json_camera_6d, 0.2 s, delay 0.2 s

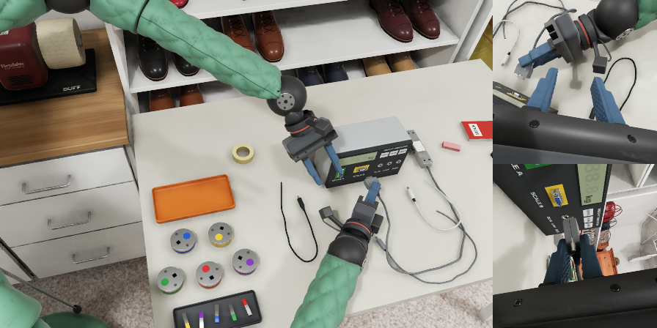R 324 65 1054, 48 -69 55, -4 -64 -77, 15. L 189 22 968, 49 81 31, -85 52 -2, 45. Camera 946, 1 -62 -79
{"right": {"position": [0.324, 0.065, 1.054], "rotation": [-0.879, -0.343, 0.331, -0.040, -0.638, -0.769], "gripper": 0.015}, "left": {"position": [0.189, 0.022, 0.968], "rotation": [0.182, 0.256, -0.949, -0.853, 0.522, -0.023], "gripper": 0.045}}

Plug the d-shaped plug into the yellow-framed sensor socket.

{"right": {"position": [0.321, 0.058, 1.080], "rotation": [-0.873, -0.387, 0.296, 0.011, -0.623, -0.782], "gripper": 0.000}, "left": {"position": [0.188, 0.022, 0.968], "rotation": [0.181, 0.258, -0.949, -0.852, 0.523, -0.021], "gripper": 0.045}}
